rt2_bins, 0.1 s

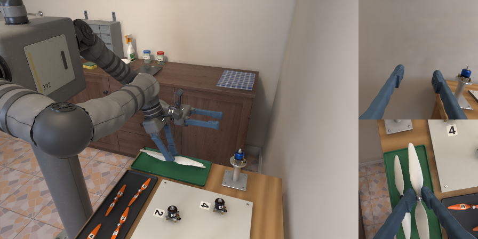R 503 -15 74, 34 -4 -94, -11 -99 0, 14. L 638 168 129, 100 -9 2, -9 -100 0, 60. Camera 683 -633 608, -20 83 -52, 97 24 0

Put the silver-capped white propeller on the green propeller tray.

0 128 128 125 128 128 129 255 128 128 128 128 128 128 131
